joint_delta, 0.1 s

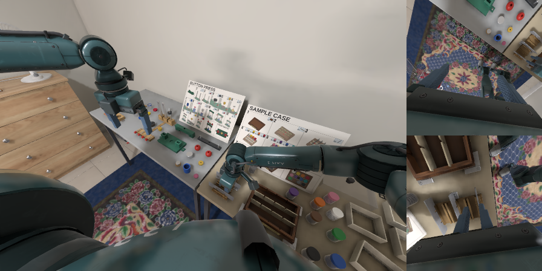R joints 80 12 -111 91 -101 68 13, 402 -5 859, -1 0 -100, -94 34 0, 22. L joints -26 115 32 117 111 -83 38, 373 338 1128, 0 0 -100, 0 -100 0, 110. Torso joints 472. Base. Head 16 43. Camera 109 23 1406, 71 20 -68, 28 -96 0

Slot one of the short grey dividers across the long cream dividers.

R483455503455497498504500 L500501500500501500500500
